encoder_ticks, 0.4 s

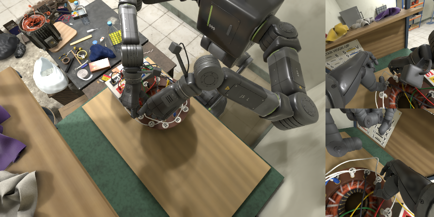R joints 107 16 -98 73 92 -53 45, 595 48 205, -13 24 -96, 93 35 -4, 14, tips 17 26 106, 17 67 108, 6 43 74, -10 41 65, -21 40 59. L joints 101 40 -71 97 69 -71 65, 584 104 322, 16 -37 -92, -99 0 -17, 25, tips 17 -19 106, 16 -75 107, 6 -43 74, -10 -40 66, -22 -39 59. Torso joints 263. Base. Camera 687 294 832, -23 -29 -93, -74 67 -2
3264,2225,935,2878,3095,1441,2563,14,17,26,106,17,67,108,6,43,74,-10,41,65,-21,40,59,3196,2502,1238,3150,2829,1244,2783,25,17,-19,106,16,-75,107,6,-43,74,-10,-40,66,-22,-39,59,263,0,0,2048

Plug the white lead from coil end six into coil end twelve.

3330,2276,968,2912,3149,1372,2540,14,17,26,106,17,67,108,6,44,74,-10,40,66,-21,39,60,3217,2500,1252,3127,2855,1226,2757,25,16,-19,106,16,-76,107,6,-43,74,-10,-40,66,-21,-39,59,264,0,0,2048
